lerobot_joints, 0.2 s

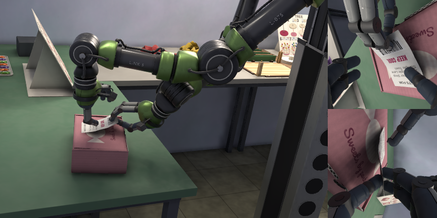R joints -48 16 73 -31 -91 68, 558 39 113, 82 -44 -36, 42 5 91, 0, tips 0 -6 144, 12 6 146, -12 5 146. L joints -8 34 62 5 -97 -111, 607 48 143, -35 -62 -71, 35 62 -71, 66, tips 0 42 146, 12 -41 146, -12 -41 147. Torso joints 688. Base. Camera 662 1207 650, -19 -90 -38, -98 16 13
{"right_j1.pos": -48.4, "right_j2.pos": 16.3, "right_j3.pos": 72.7, "right_j4.pos": -31.2, "right_j5.pos": -90.9, "right_j6.pos": 68.2, "right_grip.pos": 0, "right_thumb_x.pos": 0.0, "right_thumb_y.pos": -6.1, "right_thumb_z.pos": 144.0, "right_index_x.pos": 11.5, "right_index_y.pos": 5.7, "right_index_z.pos": 145.7, "right_middle_x.pos": -11.5, "right_middle_y.pos": 5.3, "right_middle_z.pos": 146.3, "left_j1.pos": -7.8, "left_j2.pos": 33.7, "left_j3.pos": 61.6, "left_j4.pos": 4.7, "left_j5.pos": -97.1, "left_j6.pos": -111.1, "left_grip.pos": 53, "left_thumb_x.pos": 0.0, "left_thumb_y.pos": 42.4, "left_thumb_z.pos": 145.7, "left_index_x.pos": 11.5, "left_index_y.pos": -41.1, "left_index_z.pos": 146.5, "left_middle_x.pos": -11.5, "left_middle_y.pos": -40.8, "left_middle_z.pos": 146.7, "t1.pos": 688.2, "forward.pos": 0.0, "left.pos": 0.0, "turn_left.pos": 0.0}

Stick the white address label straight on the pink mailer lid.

{"right_j1.pos": -48.0, "right_j2.pos": 16.7, "right_j3.pos": 72.8, "right_j4.pos": -29.7, "right_j5.pos": -92.2, "right_j6.pos": 67.0, "right_grip.pos": 0, "right_thumb_x.pos": 0.0, "right_thumb_y.pos": 10.7, "right_thumb_z.pos": 135.2, "right_index_x.pos": 11.5, "right_index_y.pos": -10.0, "right_index_z.pos": 137.9, "right_middle_x.pos": -11.5, "right_middle_y.pos": -11.4, "right_middle_z.pos": 138.1, "left_j1.pos": -9.1, "left_j2.pos": 35.8, "left_j3.pos": 58.3, "left_j4.pos": 2.0, "left_j5.pos": -97.9, "left_j6.pos": -110.5, "left_grip.pos": 52, "left_thumb_x.pos": 0.0, "left_thumb_y.pos": 42.7, "left_thumb_z.pos": 145.7, "left_index_x.pos": 11.5, "left_index_y.pos": -40.6, "left_index_z.pos": 146.4, "left_middle_x.pos": -11.5, "left_middle_y.pos": -41.5, "left_middle_z.pos": 146.7, "t1.pos": 688.3, "forward.pos": 0.1, "left.pos": 0.0, "turn_left.pos": 0.0}
